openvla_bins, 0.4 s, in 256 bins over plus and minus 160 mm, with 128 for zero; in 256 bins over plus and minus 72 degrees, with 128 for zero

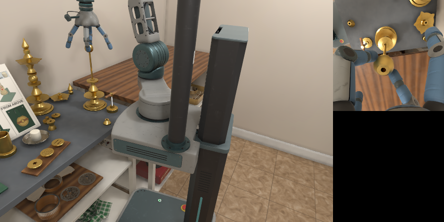R -370 -312 1122, -7 87 49, -15 -50 86, 35, tips 0 -41 157, 97 0 156, 0 13 157, -98 0 155. Base. Camera 579, 6 -87 -49

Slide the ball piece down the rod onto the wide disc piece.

127 149 140 120 115 150 32 128 128 128 128 128 128 128 128 128 128 128 128 128 128 128
